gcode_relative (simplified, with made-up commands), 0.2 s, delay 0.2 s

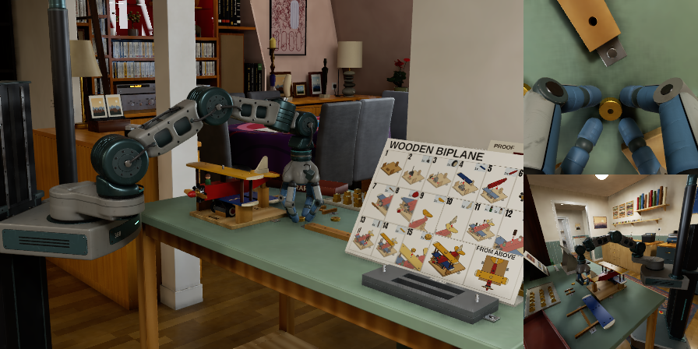R 593 289 19, 0 0 -100, -93 36 0, 34, tips 0 -27 158, 27 0 158, 0 26 158, -26 0 157. Base. Camera 850 -1364 470, -21 96 -20, 98 22 0

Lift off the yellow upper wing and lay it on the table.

G91 G1 X-4.2 Y-0.8 Z35.1 A0.0 B0.0 C-0.5 S38.8
M100 (thumb) 0.0 -5.2 -0.1
M100 (index) 5.4 0.0 -0.1
M100 (middle) 0.0 5.7 -0.2
M100 (ring) -5.5 0.0 -0.1
